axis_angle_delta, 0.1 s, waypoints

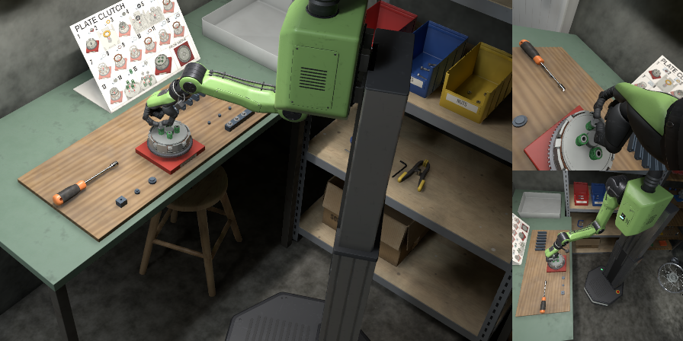R 503 -215 967, 0 0 -100, 98 -17 0, 0, tips 12 37 107, 24 54 108, 7 44 76, -10 41 67. Base. Camera -66 1304 2317, 13 -71 -69, -98 -21 4

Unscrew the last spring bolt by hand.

position: 0.0 0.0 -0.3; rotation: -0.01 -0.98 -0.19 0.3; thumb: -0.4 -0.2 -0.1; index: 0.3 0.3 -0.1; middle: 0.0 0.0 -0.2; ring: 0.0 0.0 -0.1
base: 0.0 0.0 0.0
